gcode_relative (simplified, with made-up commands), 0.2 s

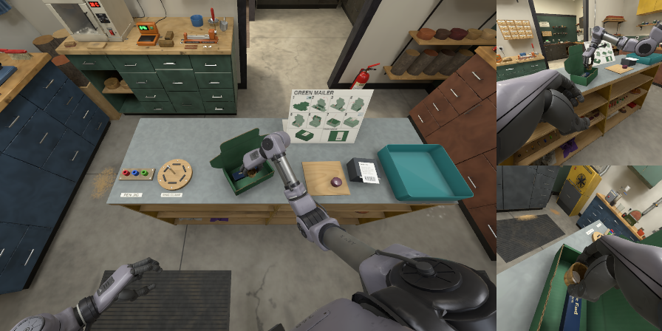R 511 -198 118, 1 5 -100, 20 98 5, 33, tips 15 21 124, 22 69 125, 5 68 126, -12 43 56, -28 40 51. L 289 271 204, -24 -55 -80, -74 63 -21, 32, tips 15 -23 124, 23 -70 125, 5 -70 125, -11 -40 66, -27 -37 59. Base. Camera 217 -29 838, 41 -21 -89, -46 -89 0

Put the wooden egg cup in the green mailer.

T1 G91 G1 X10.3 Y29.6 Z-23.0 A0.0 B-0.1 C3.1 S18.2
T2 G91 G1 X0.0 Y0.0 Z0.0 A0.0 B0.0 C0.0 S32.2
